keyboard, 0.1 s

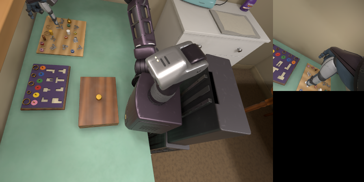R -264 413 477, 0 100 0, -100 0 9, 50, tips 13 -4 105, 13 81 106, 5 37 63, -8 34 56, -18 33 50. Base. Camera 1490, 20 87 45, 97 -23 0

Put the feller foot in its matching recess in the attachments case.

> a4 f1 w18 i1 x15 thumb 0 4 0 index 0 -5 0
